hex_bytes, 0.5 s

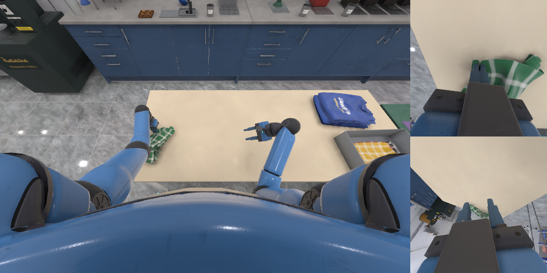R 241 677 374, -57 78 26, 20 44 -88, 40. L -361 849 499, 0 100 1, 99 0 -15, 2. Base. Head 0 62. Camera 863, 0 88 47, 100 0 0

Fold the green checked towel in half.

80080080080080080091D7EC82674D80C822801FFF800800800800800
